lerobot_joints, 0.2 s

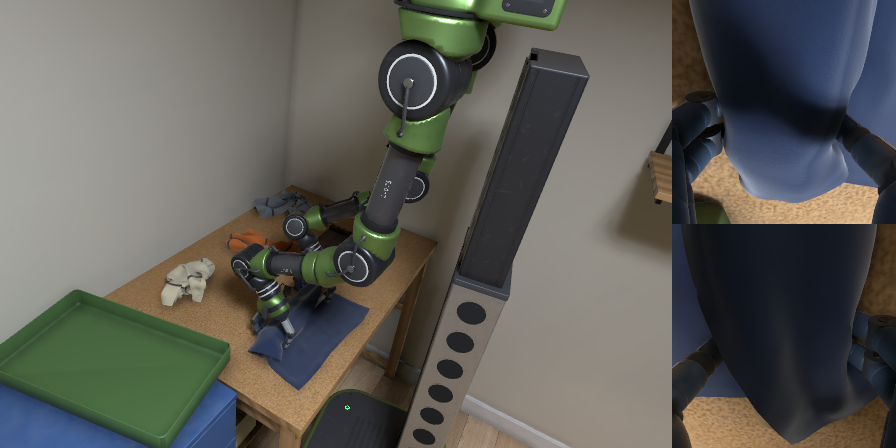R joints -27 3 64 25 -104 33, 313 -44 21, -7 2 -100, 99 -14 -8, 77, tips 0 -47 145, 12 46 146, -12 47 146. L joints -10 1 66 2 -111 2, 336 171 21, -7 1 -100, -99 14 7, 56, tips 0 38 145, 12 -35 147, -12 -34 146. Torso joints 838. Base. Camera -36 956 939, 25 -81 -52, -92 -37 13
{"right_j1.pos": -27.1, "right_j2.pos": 3.0, "right_j3.pos": 64.0, "right_j4.pos": 24.7, "right_j5.pos": -104.0, "right_j6.pos": 33.0, "right_grip.pos": 61, "right_thumb_x.pos": 0.0, "right_thumb_y.pos": -47.0, "right_thumb_z.pos": 145.2, "right_index_x.pos": 11.5, "right_index_y.pos": 46.4, "right_index_z.pos": 146.4, "right_middle_x.pos": -11.5, "right_middle_y.pos": 47.0, "right_middle_z.pos": 146.4, "left_j1.pos": -10.2, "left_j2.pos": 0.9, "left_j3.pos": 66.5, "left_j4.pos": 1.8, "left_j5.pos": -111.1, "left_j6.pos": 2.2, "left_grip.pos": 44, "left_thumb_x.pos": 0.0, "left_thumb_y.pos": 38.2, "left_thumb_z.pos": 145.2, "left_index_x.pos": 11.5, "left_index_y.pos": -34.9, "left_index_z.pos": 146.7, "left_middle_x.pos": -11.5, "left_middle_y.pos": -33.9, "left_middle_z.pos": 146.5, "t1.pos": 838.0, "forward.pos": 0.0, "left.pos": 0.0, "turn_left.pos": 0.0}

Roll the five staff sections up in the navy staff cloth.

{"right_j1.pos": -28.3, "right_j2.pos": 0.8, "right_j3.pos": 67.7, "right_j4.pos": 24.0, "right_j5.pos": -103.0, "right_j6.pos": 34.4, "right_grip.pos": 59, "right_thumb_x.pos": 0.0, "right_thumb_y.pos": -47.2, "right_thumb_z.pos": 145.2, "right_index_x.pos": 11.5, "right_index_y.pos": 46.3, "right_index_z.pos": 146.4, "right_middle_x.pos": -11.5, "right_middle_y.pos": 43.0, "right_middle_z.pos": 146.4, "left_j1.pos": -10.2, "left_j2.pos": 0.4, "left_j3.pos": 67.4, "left_j4.pos": 1.8, "left_j5.pos": -111.5, "left_j6.pos": 2.2, "left_grip.pos": 55, "left_thumb_x.pos": 0.0, "left_thumb_y.pos": 46.3, "left_thumb_z.pos": 145.2, "left_index_x.pos": 11.5, "left_index_y.pos": -45.0, "left_index_z.pos": 146.7, "left_middle_x.pos": -11.5, "left_middle_y.pos": -44.5, "left_middle_z.pos": 146.5, "t1.pos": 838.0, "forward.pos": -0.2, "left.pos": 0.0, "turn_left.pos": 0.0}
